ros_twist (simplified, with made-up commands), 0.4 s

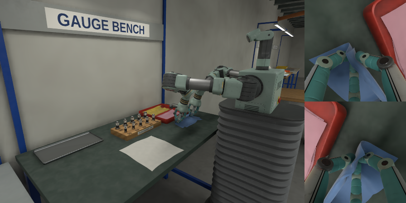R 499 -94 887, 29 0 -96, -96 0 -29, 5, tips 0 -8 146, 8 7 147, -9 8 147. L 499 100 888, 30 -1 -95, 95 0 30, 5, tips 0 9 147, 9 -7 147, -8 -8 147. Base. Camera -192 1156 1372, 64 -72 -26, -75 -67 0

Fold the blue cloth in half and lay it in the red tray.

right_twist: {linear: {x: 0.000, y: 0.000, z: 0.000}, angular: {x: 0.00, y: 0.00, z: 0.00}}
right_gripper: {position: 0.000}
right_thumb: {thumb_x: 0.000, thumb_y: 0.000, thumb_z: 0.000}
right_index: {index_x: 0.000, index_y: 0.000, index_z: 0.000}
right_middle: {middle_x: 0.000, middle_y: 0.000, middle_z: 0.000}
left_twist: {linear: {x: 0.000, y: 0.000, z: 0.000}, angular: {x: 0.00, y: 0.00, z: 0.00}}
left_gripper: {position: 0.009}
left_thumb: {thumb_x: 0.000, thumb_y: 0.038, thumb_z: 0.002}
left_index: {index_x: 0.000, index_y: 0.000, index_z: 0.000}
left_middle: {middle_x: 0.000, middle_y: 0.000, middle_z: 0.000}
cmd_vel: {linear: {x: 0.000, y: 0.000}, angular: {z: 0.000}}
